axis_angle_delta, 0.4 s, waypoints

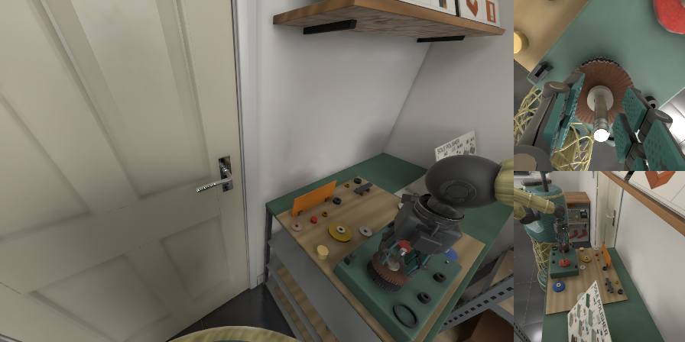R 496 -114 161, 1 0 -100, -1 -100 0, 42. Camera 126 47 561, 70 45 -56, 54 -84 0

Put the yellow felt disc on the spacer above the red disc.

position: 2.4 2.3 6.8; rotation: 0.13 0.20 0.97 0.6
